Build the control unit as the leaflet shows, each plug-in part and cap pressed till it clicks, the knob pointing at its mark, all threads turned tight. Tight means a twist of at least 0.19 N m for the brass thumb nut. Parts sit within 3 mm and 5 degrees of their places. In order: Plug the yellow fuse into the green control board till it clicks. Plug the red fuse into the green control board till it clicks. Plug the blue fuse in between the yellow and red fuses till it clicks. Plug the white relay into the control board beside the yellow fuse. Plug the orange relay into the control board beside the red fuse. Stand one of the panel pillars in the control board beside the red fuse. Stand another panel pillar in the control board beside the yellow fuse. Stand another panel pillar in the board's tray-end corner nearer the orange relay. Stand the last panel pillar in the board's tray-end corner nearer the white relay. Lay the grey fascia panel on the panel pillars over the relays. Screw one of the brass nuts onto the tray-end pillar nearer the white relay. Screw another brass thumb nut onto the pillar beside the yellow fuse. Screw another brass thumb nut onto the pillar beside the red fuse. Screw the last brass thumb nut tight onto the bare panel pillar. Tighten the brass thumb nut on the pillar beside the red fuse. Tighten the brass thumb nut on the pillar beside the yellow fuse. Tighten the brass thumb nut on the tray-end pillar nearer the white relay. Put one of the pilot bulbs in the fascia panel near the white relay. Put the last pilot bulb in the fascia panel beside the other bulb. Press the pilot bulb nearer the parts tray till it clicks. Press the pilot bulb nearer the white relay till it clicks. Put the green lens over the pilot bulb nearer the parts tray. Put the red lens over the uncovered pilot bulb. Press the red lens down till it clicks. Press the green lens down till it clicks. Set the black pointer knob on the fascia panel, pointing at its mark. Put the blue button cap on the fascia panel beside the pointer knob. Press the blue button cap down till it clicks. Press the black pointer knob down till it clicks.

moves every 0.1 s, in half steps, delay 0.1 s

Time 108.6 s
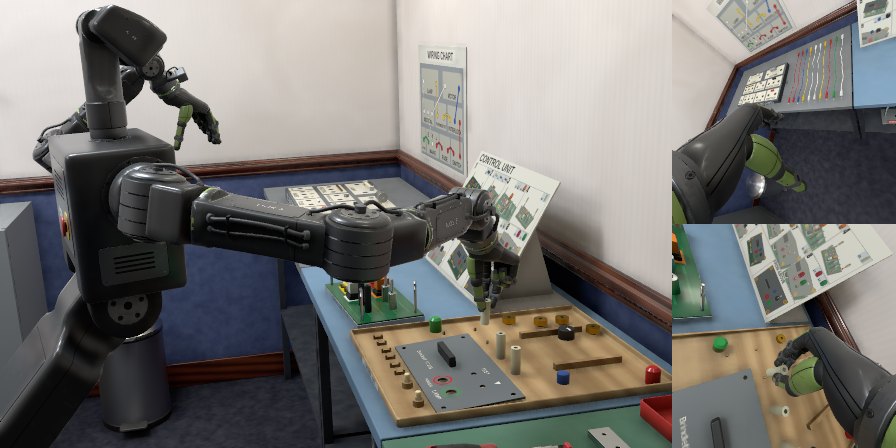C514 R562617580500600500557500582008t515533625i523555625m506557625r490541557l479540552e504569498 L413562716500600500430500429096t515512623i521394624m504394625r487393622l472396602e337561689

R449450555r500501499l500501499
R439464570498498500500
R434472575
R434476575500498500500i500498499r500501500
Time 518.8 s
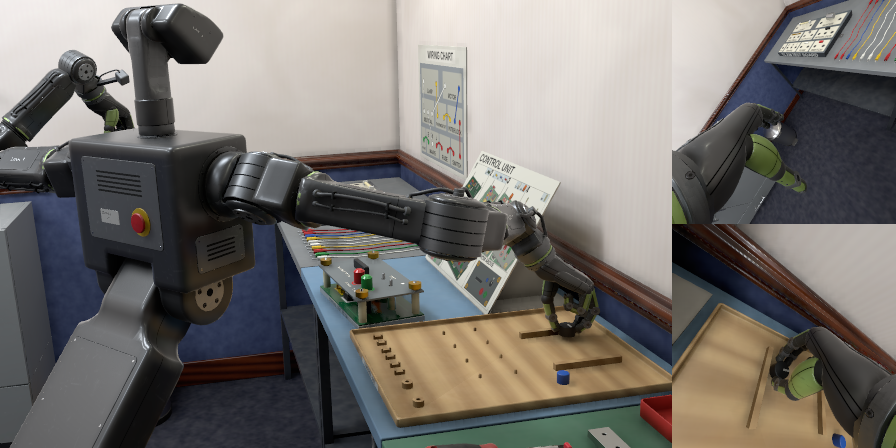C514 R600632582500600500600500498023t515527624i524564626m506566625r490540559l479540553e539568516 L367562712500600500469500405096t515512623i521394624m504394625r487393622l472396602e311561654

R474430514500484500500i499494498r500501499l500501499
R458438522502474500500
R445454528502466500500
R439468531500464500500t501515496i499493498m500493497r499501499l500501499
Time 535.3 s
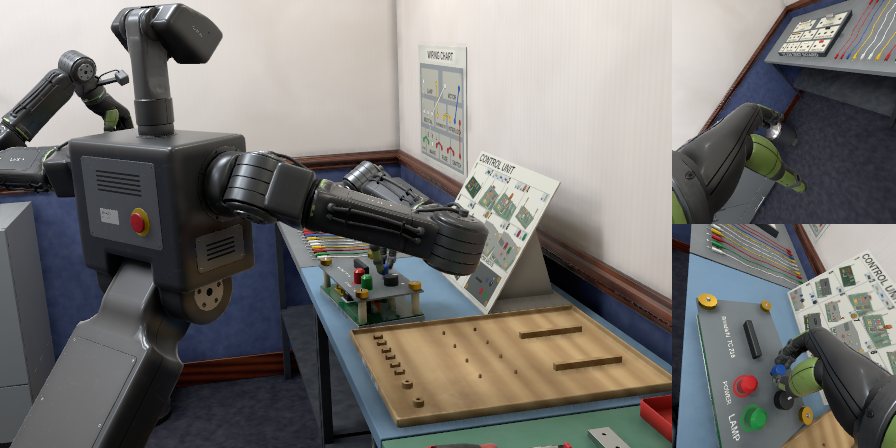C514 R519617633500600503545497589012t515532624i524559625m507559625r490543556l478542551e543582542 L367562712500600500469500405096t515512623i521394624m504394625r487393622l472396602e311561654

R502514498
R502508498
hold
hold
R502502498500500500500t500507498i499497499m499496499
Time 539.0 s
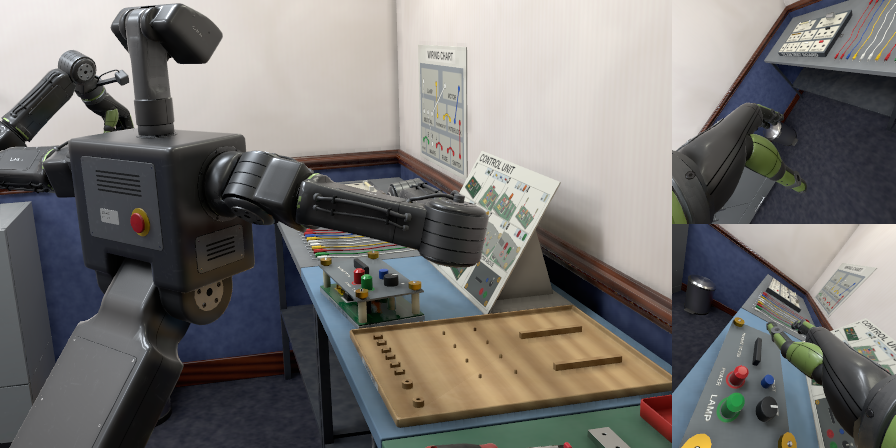C514 R520610632489593535497465593037t568591583i527638603m505647609r484621616l463594604e539571518 L367562712500600500469500405096t515512623i521394624m504394625r487393622l472396602e311561654

Rt497495504i493478518m499479515r500495503l500505496
Rt494479513i490446529m499430521r502457517l502484510
Rt483465514i492420522m501400489r505414498l511442509
Rt471456504i497430508m502417459r507414462l517424480
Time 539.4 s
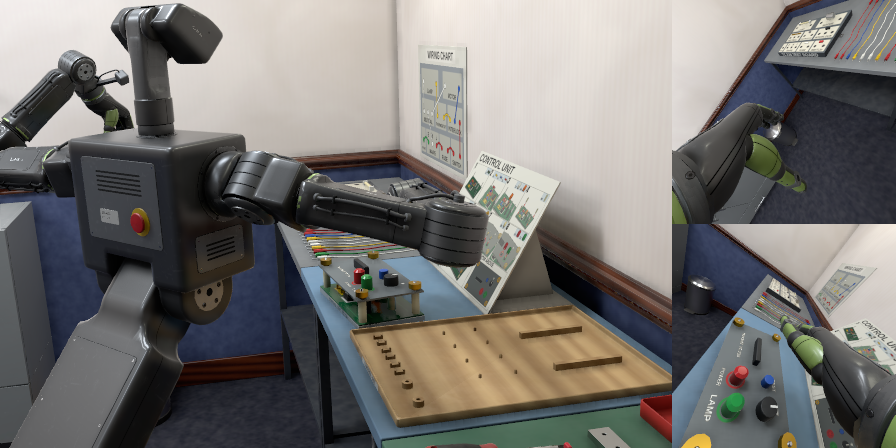C514 R520609632489593535497465593013t557596581i520620617m504626621r483626612l460614593e539571518 L367562712500600500469500405096t515512623i521394624m504394625r487393622l472396602e311561654

Rt471461497i500460498m503460455r505447451l514443461
Rt479474493i501485497m501491477l509478464
Rt491490496i500496499m500498493
Rt496496498i500497499m500500495r500499494l501500494
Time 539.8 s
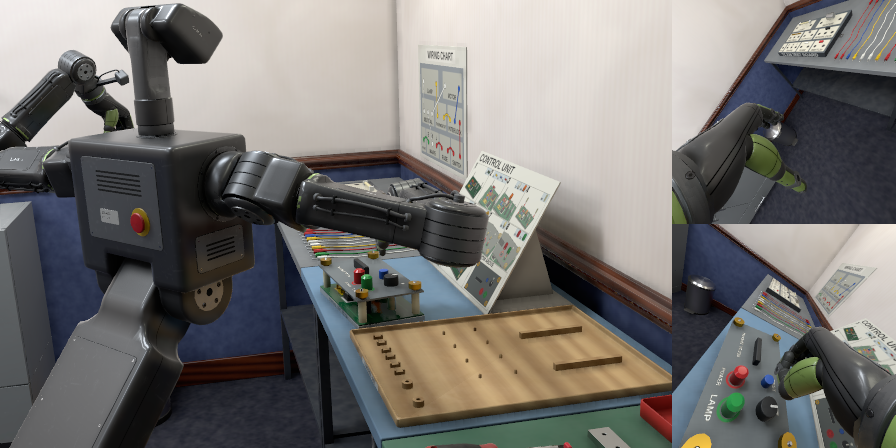C514 R520610632489593535497465593000t526549584i517553626m506544579r490540573l477539567e539571518 L367562712500600500469500405096t515512623i521394624m504394625r487393622l472396602e311561654

R500504500t498498498i500496499r500500495l500500495
R500512500
R502522500
R502530500i500499500
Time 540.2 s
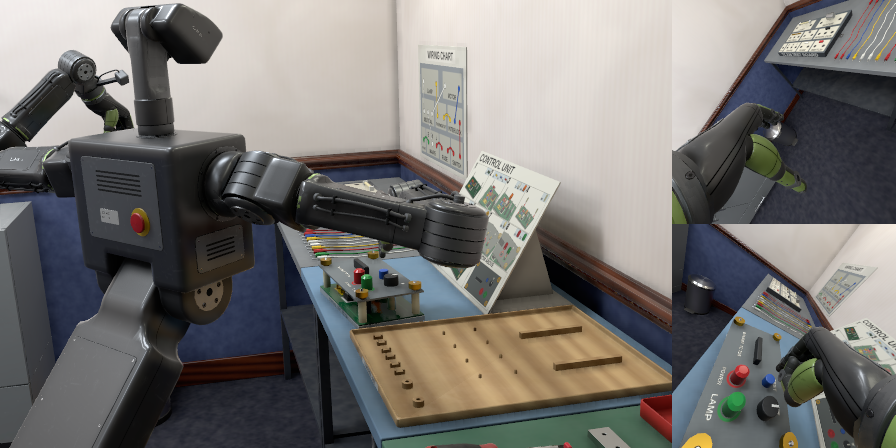C514 R519611632489593535497465594000t522545580i517549625m506544575r490540567l477539560e539572518 L367562712500600500469500405096t515512623i521394624m504394625r487393622l472396602e311561654

R500532500
R500528500
R500522500
R500524498
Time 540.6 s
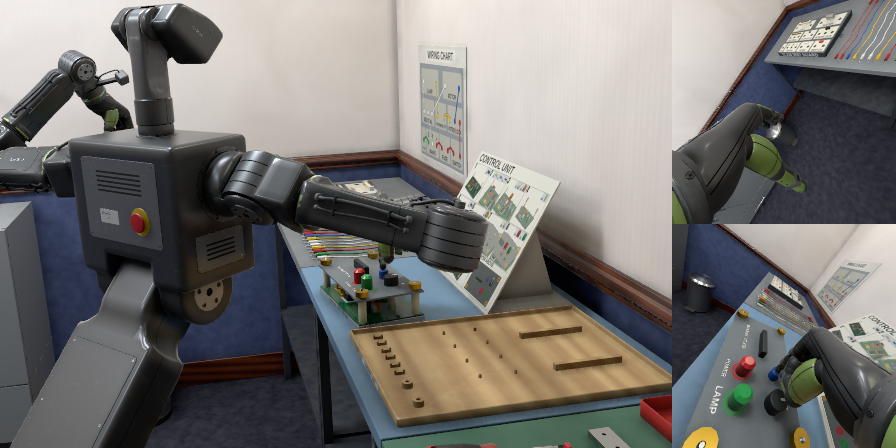C514 R520617632489593535497464593000t521544580i517547624m506544575r490540567l477538559e539574518 L367562712500600500469500405096t515512623i521394624m504394625r487393622l472396602e311561654

R502530498
R503536496i500502501
R503540496
hold
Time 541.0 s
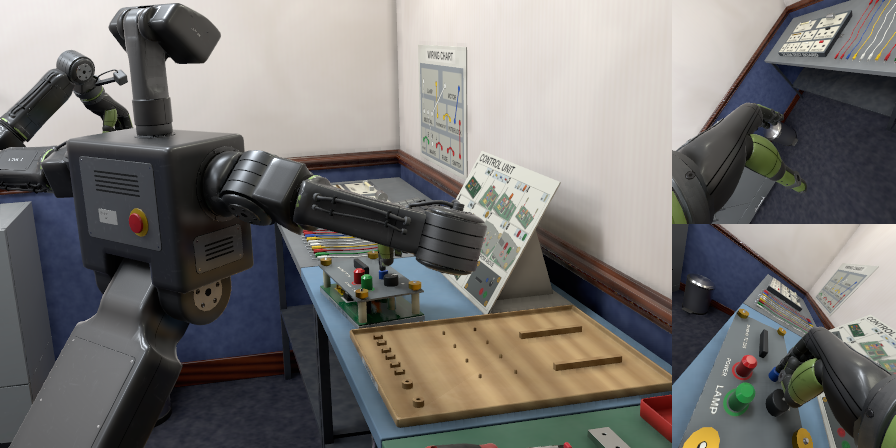C514 R519618632490592537496462592000t521544580i517548625m506544575r490540567l477538559e539574518 L366562711500600500469500405096t515512623i521394624m504394625r487393622l472396602e311561654

hold
Ri500499500
Ri500498499
R502536498
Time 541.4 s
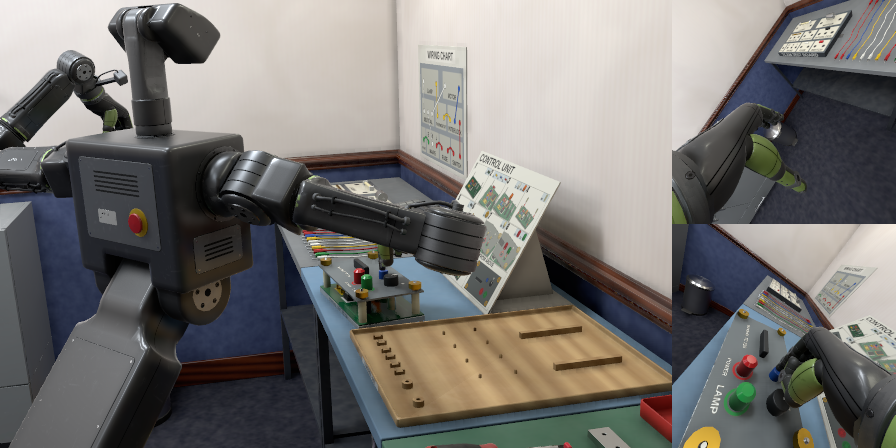C514 R519618632490592538496461592000t521544580i517550625m506544575r490540567l477538559e539574518 L366562711500600500469500405096t515512623i521394624m504394625r487393622l472396602e311561654

R503540496
R503542494
R503546492
hold
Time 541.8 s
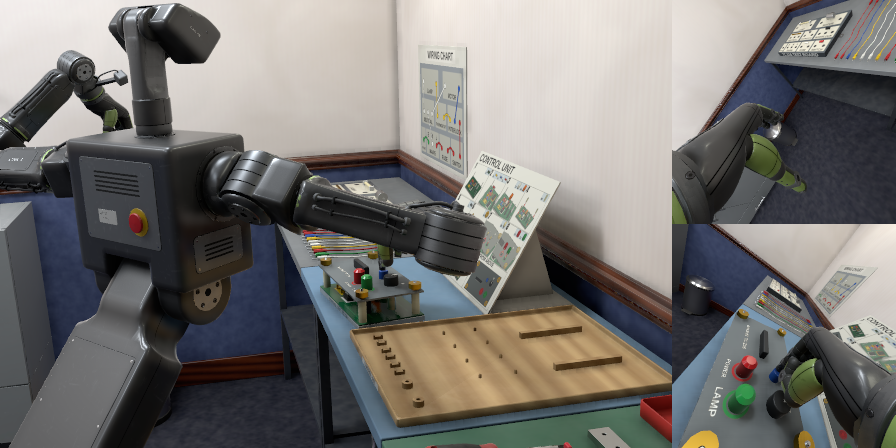C514 R519618633489592538496461592000t521544580i517548624m506544575r490540567l477538559e539575518 L366562712500600500469500405096t515512623i521394624m504394625r487393622l472396602e311561654

Ri500501500
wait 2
R503524492
R503504492
R503494496
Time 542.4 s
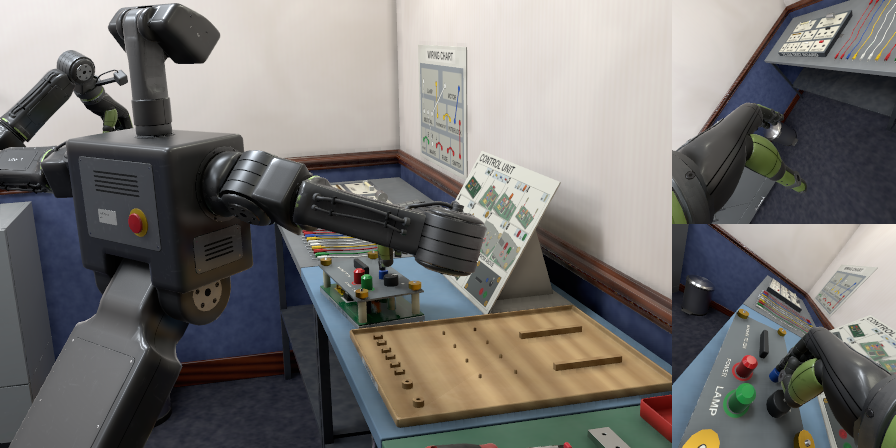C514 R519618632489592537496462593000t521544580i517550625m506544575r490540567l477538559e539575518 L366562712500600500469500405096t515512623i521394624m504394625r487393622l472396602e311561654

R503484494
R506476485
R508474475i500501500
R509484465
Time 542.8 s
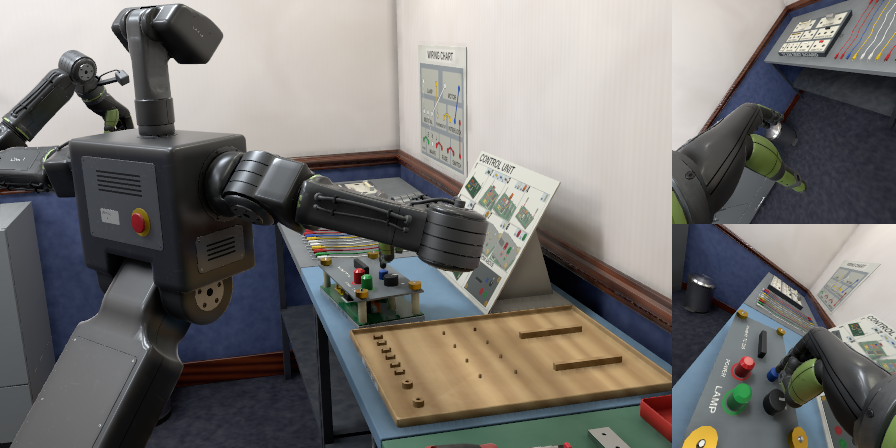C514 R520615631489593535497465593000t521544580i518547624m506544575r490540567l477538559e539572517 L367562712500600500469500405096t515512623i521394624m504394625r487393622l472396602e311561654

R512494459
R512506461
R509514469
R505520483
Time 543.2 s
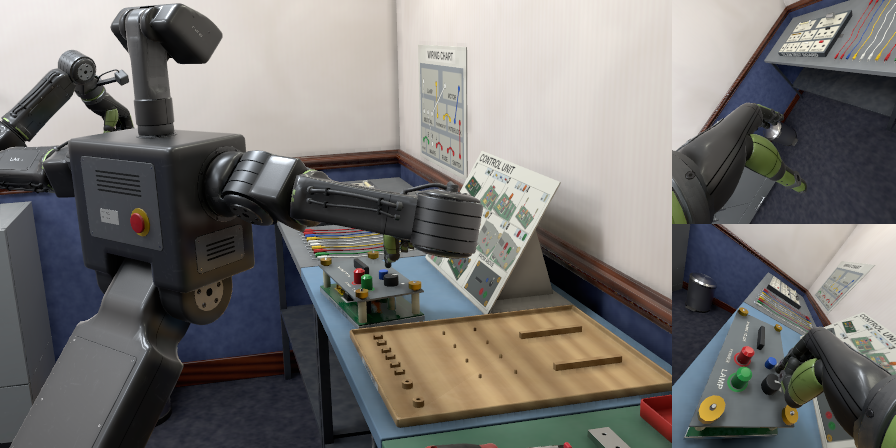C514 R522613623489593535497465593000t521544580i518546624m506544575r490540567l477538559e536565509 L367562712500600500469500405096t515512623i521394624m504394625r487393622l472396602e311561654

R503524494
R502526500
R500528498i499502501
R500536498
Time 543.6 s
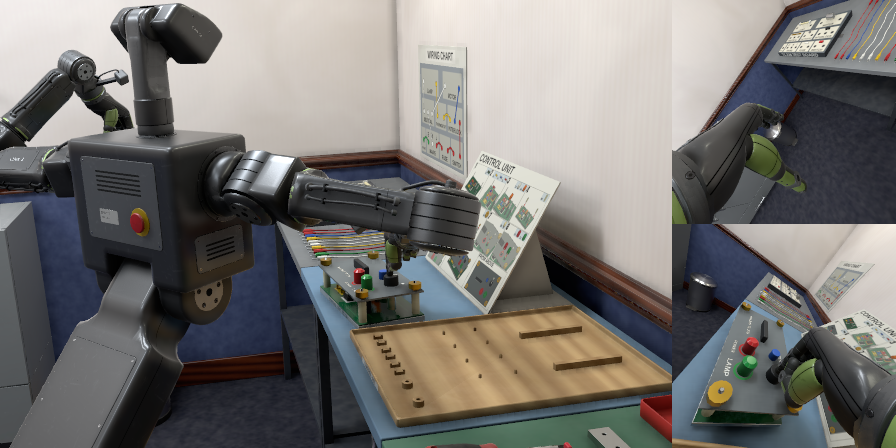C514 R523617621489593536497463593000t521544580i518545623m506544575r490540567l477538559e535564508 L366562712500600500469500405096t515512623i521394624m504394625r487393622l472396602e311561654

R502542498
R502542498493500503500i499503501
R502542498
hold
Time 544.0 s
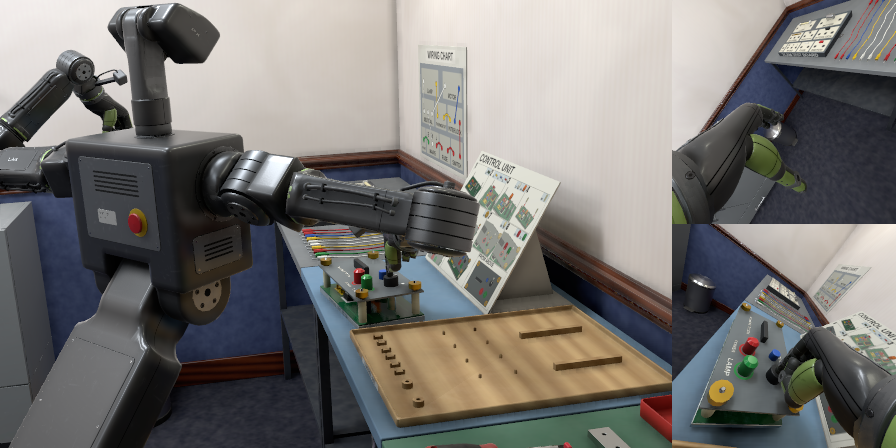C514 R522617621490592538497462592000t521544580i518545624m506544575r490540567l477538559e535565508 L366562711500600500469500405096t515512623i521394624m504394625r487393622l472396602e311561654

Ri499504501
R502538498
R502522498
R502502498i499507502
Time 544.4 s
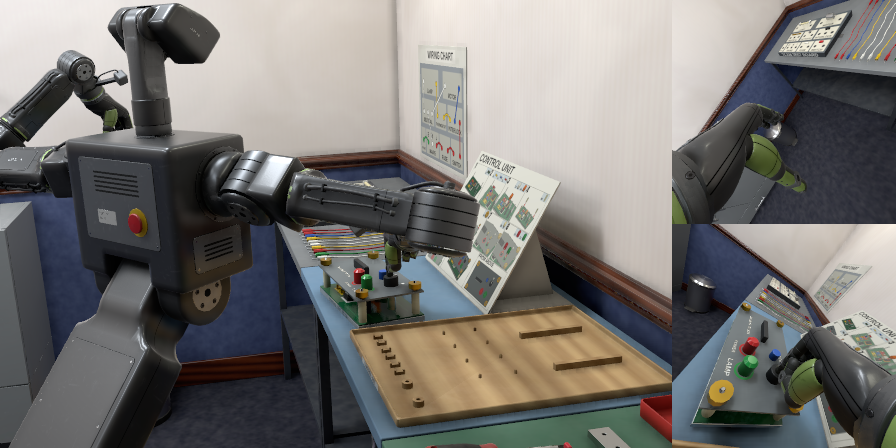C514 R522617621489592537497462593000t521544580i518545623m506544575r490540567l477538559e535565508 L366562712500600500469500405096t515512623i521394624m504394625r487393622l472396602e311561654

R502488500
R502476500i499504501
R501462496
R501456494i500501500
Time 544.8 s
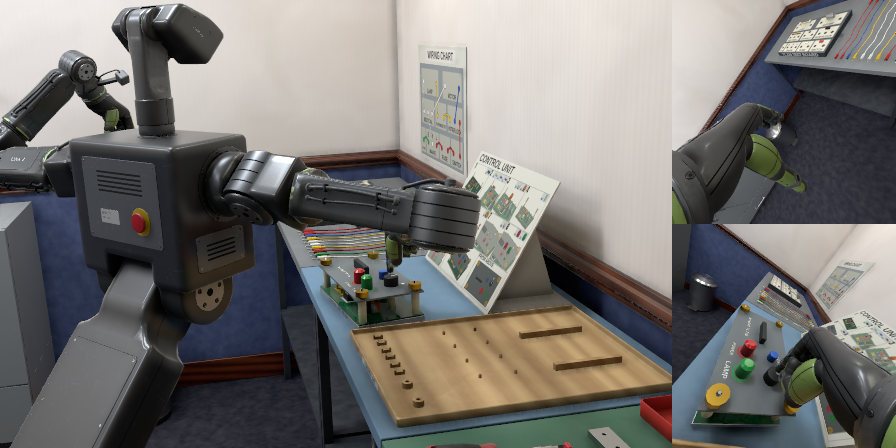C514 R523614621489593535497465594000t521544580i517547624m506544575r490540567l477538559e535564508 L367562712500600500469500405096t515512623i521394624m504394625r487393622l472396602e311561654

R501466490i500501500
R504478488i500501500
R504488488i500501500
R504490488
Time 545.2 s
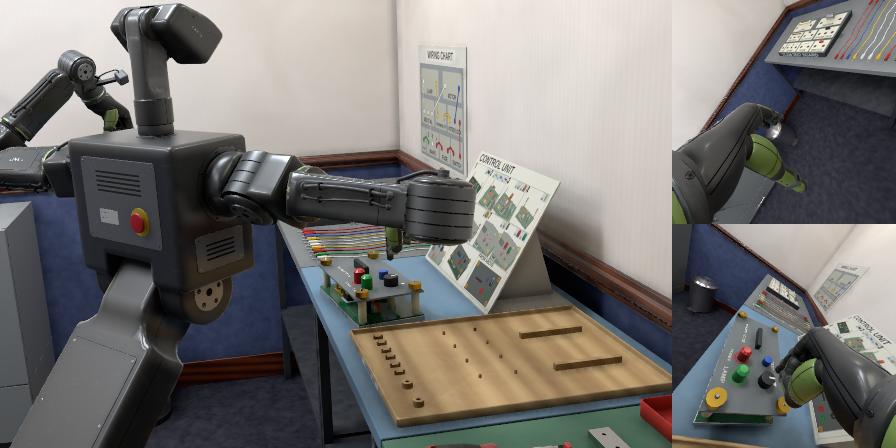C514 R523607618489593535497465594000t521544580i518546624m506544575r490540567l477538559e533560505 L366562712500600500469500405096t515512623i521394624m504394625r487393622l472396602e311561654

R504492488i500501500
R504492486
R502492486
R504492486i500501500
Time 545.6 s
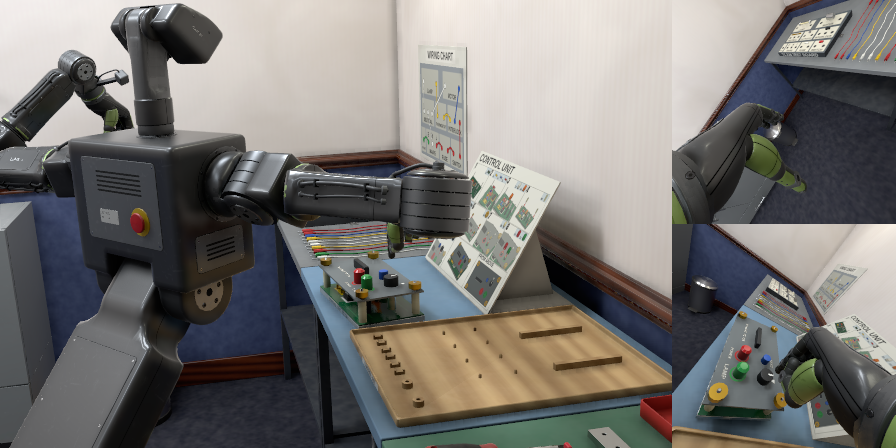C514 R524606616489593535497465594000t521544580i518545624m506544575r490540567l477538559e532557503 L367562712500600500469500405096t515512623i521394624m504394625r487393622l472396602e311561654

R504492488
R504492488
R504494488i499503501
R504494486
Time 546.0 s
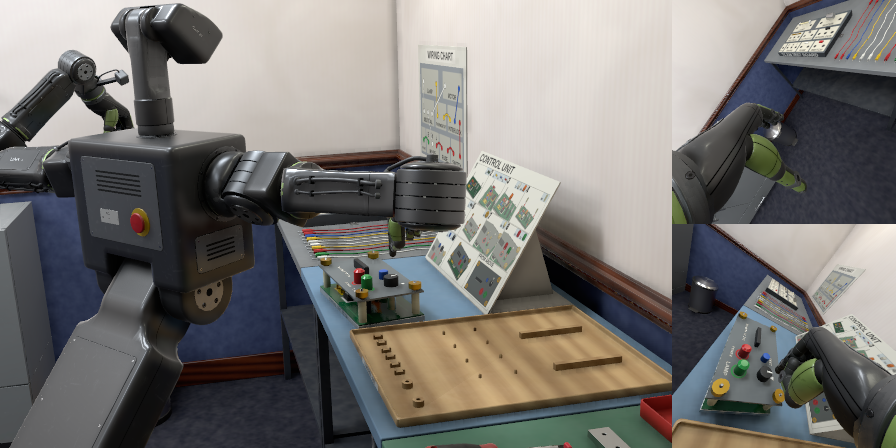C514 R524604613489593535497465594000t521544580i518545623m506544575r490540567l477538559e530554500 L367562712500600500469500405096t515512623i521394624m504394625r487393622l472396602e311561654

R504492486i500502501
R502492488i500502501
R502492488
R504492488
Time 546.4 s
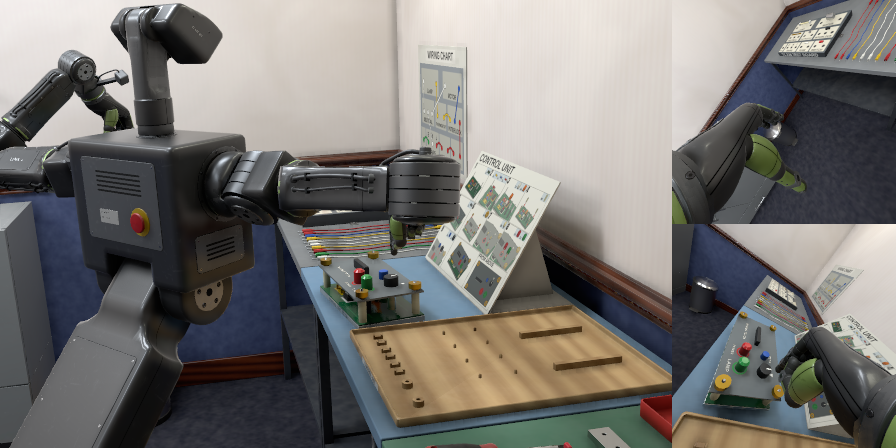C514 R525602610489593535497465594000t521544580i518547624m506544575r490540567l477538559e527551498 L367562712500600500469500405096t515512623i521394624m504394625r487393622l472396602e311561654

R504492486
R504492486
R504492488
R504492488
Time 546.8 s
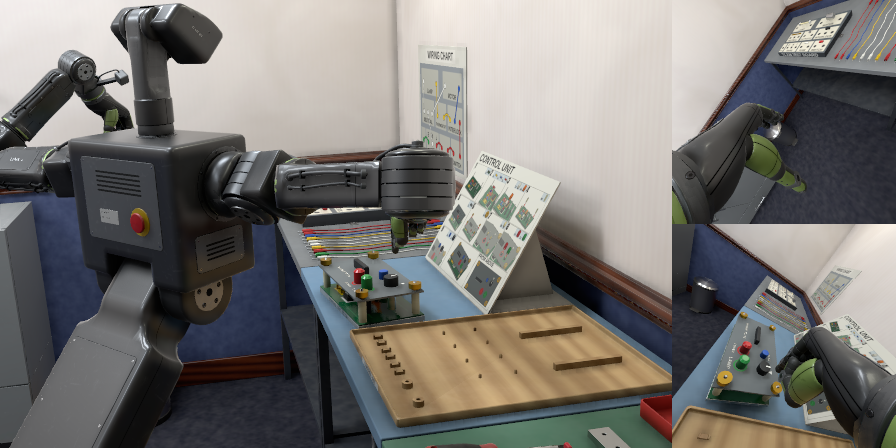C514 R525601607489593535497465594000t521544580i518547624m506544575r490540567l477538559e525548496 L367562712500600500469500405096t515512623i521394624m504394625r487393622l472396602e311561654

R502494488
R502492486
R504492486
R504492488
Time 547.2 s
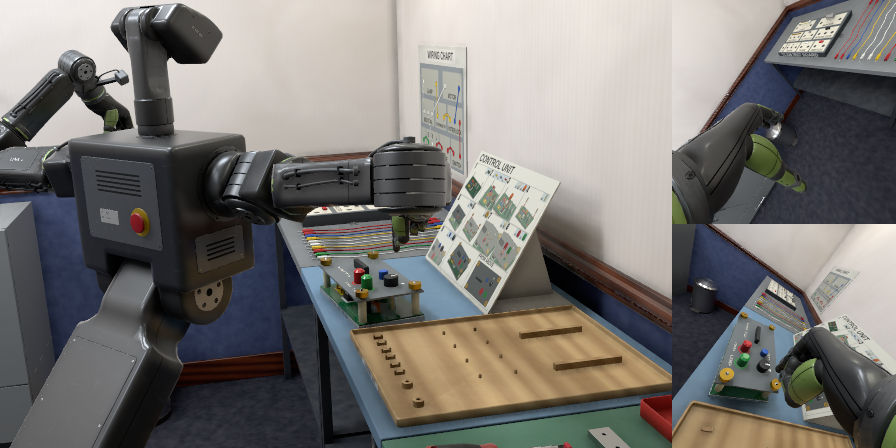C514 R526599604489593534497465594000t521544580i518547624m506544575r490540567l477538559e522546493 L367562712500600500469500405096t515512623i521394624m504394625r487393622l472396602e311561654

R504492488
R504494488
R504494488
R504492486
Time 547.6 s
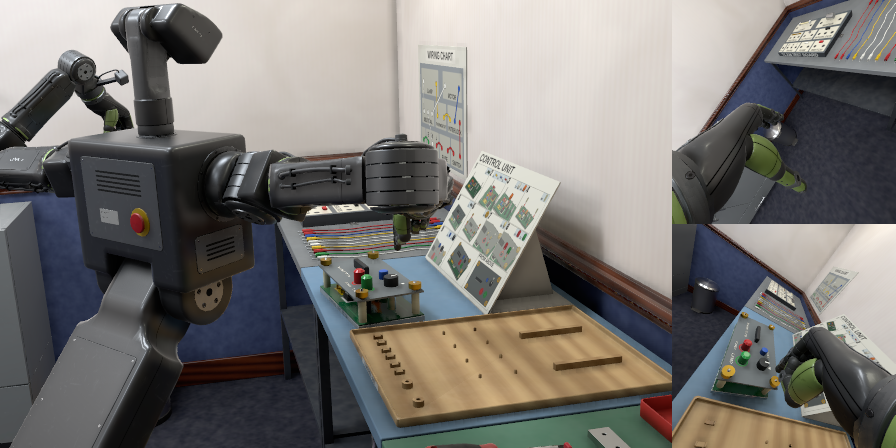C514 R526598602489593534497465594000t521544580i518547624m506544575r490540567l477538559e520545491 L367562712500600500469500405096t515512623i521394624m504394625r487393622l472396602e311561654

R504492486500498502500
R504492488
R504492488
R504492488
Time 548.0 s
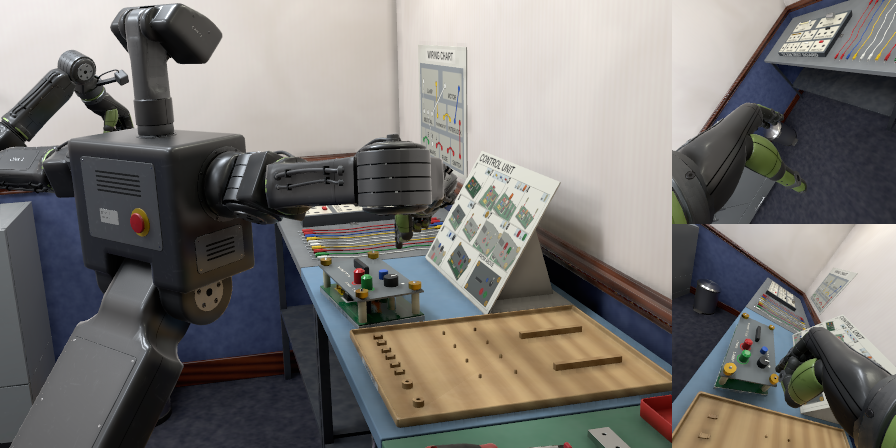C514 R527596599489593534497465594000t521544580i518547624m506544575r490540567l477538559e517545489 L367562712500600500469500405096t515512623i521394624m504394625r487393622l472396602e311561654

R504492488500500500500
R504492488
R504492488
R504494488
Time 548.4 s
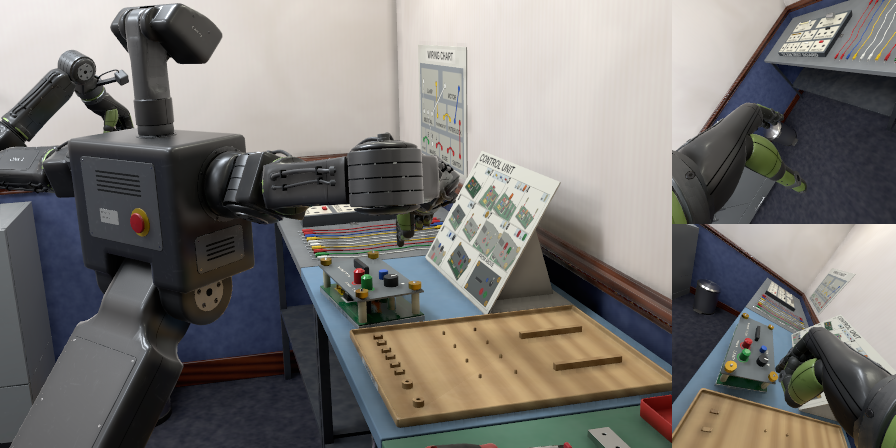C514 R527594596489593534497465594000t521544580i518547624m506544575r490540567l477538559e514544487 L366562712500600500469500405096t515512623i521394624m504394625r487393622l472396602e311561654

R504494488
R503496492
hold
R502498500
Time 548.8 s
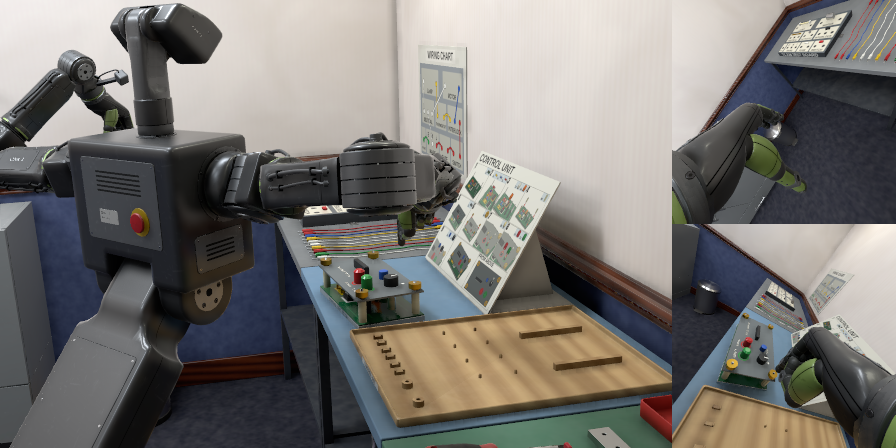C514 R527593594489593534497465594000t521544580i518547624m506544575r490540567l477538559e512544485 L366562712500600500469500405096t515512623i521394624m504394625r487393622l472396602e311561654

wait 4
R502500502
R503502505
hold
R502500502
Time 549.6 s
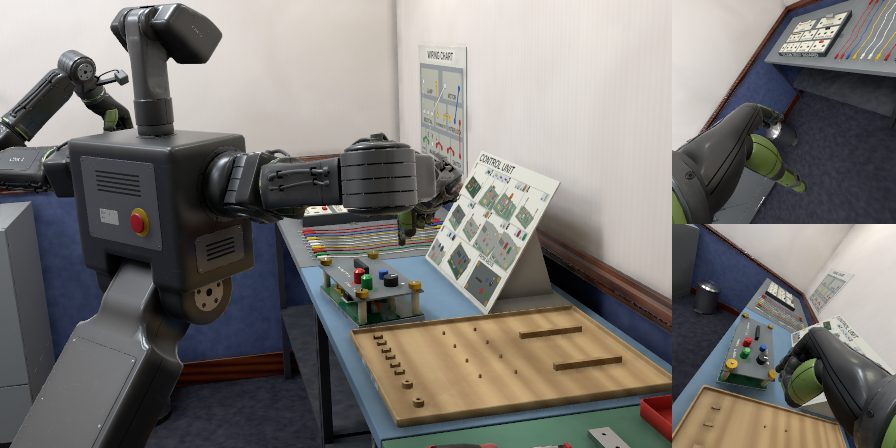C514 R528594594489593534497465594000t521544580i518547624m506544575r490540567l477538559e512544486 L366562712500600500469500405096t515512623i521394624m504394625r487393622l472396602e311561654

hold
hold
hold
hold
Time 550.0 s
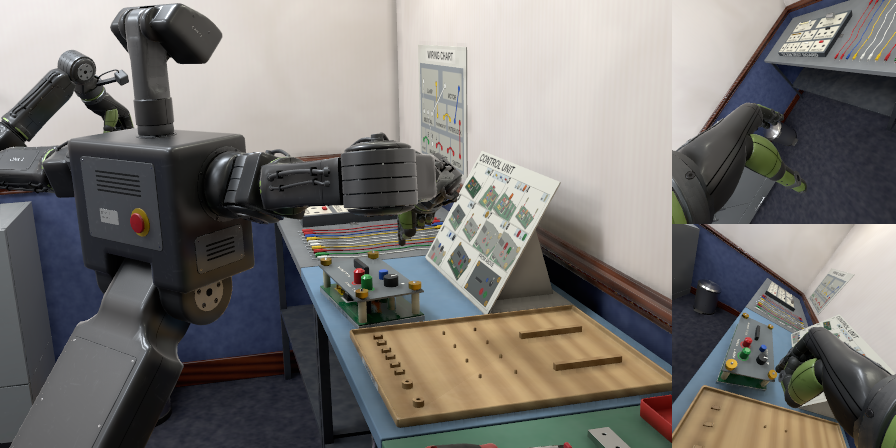C514 R528593594489593534497465594000t521544580i518547624m506544575r490540567l477538559e512544486 L366562712500600500469500405096t515512623i521394624m504394625r487393622l472396602e311561654

hold
hold
hold
hold
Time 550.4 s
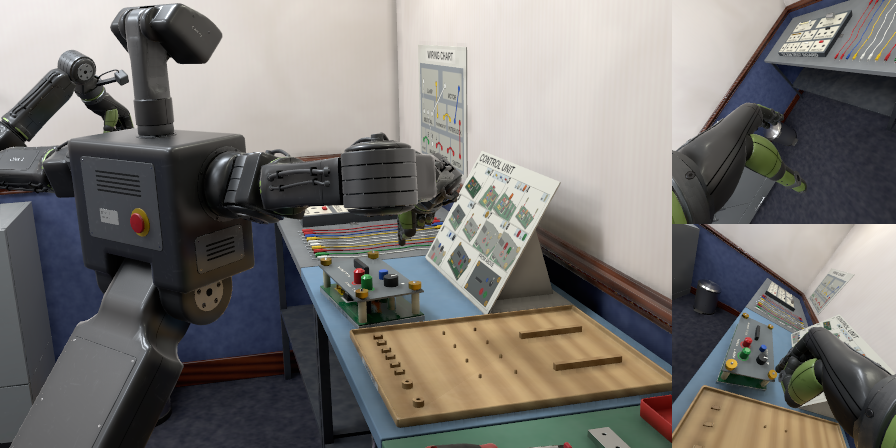C514 R528594594489593534497465594000t521544580i518547624m506544575r490540567l477538559e512544486 L367562712500600500469500405096t515512623i521394624m504394625r487393622l472396602e311561654

done
